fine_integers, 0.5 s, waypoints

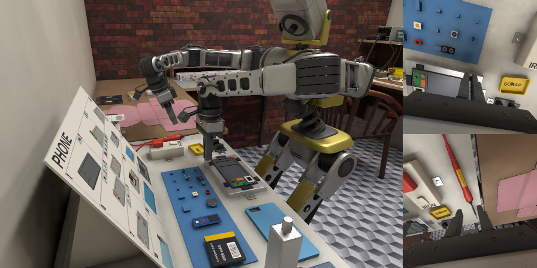R 465 -157 87, -34 4 -94, -11 -99 0, 33. L 438 85 44, 4 4 -100, -11 -99 -4, 6. Base. Camera 743 719 409, -38 -84 -39, -91 41 0
46506,-15707,8708,-30701,1677,5429,3303,43763,8471,4396,-30949,1698,-593,555,0,0,0

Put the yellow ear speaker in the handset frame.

46505,-15718,8710,-30706,1682,5425,3303,38154,8403,4443,-30662,1706,-187,706,-17,1,-1
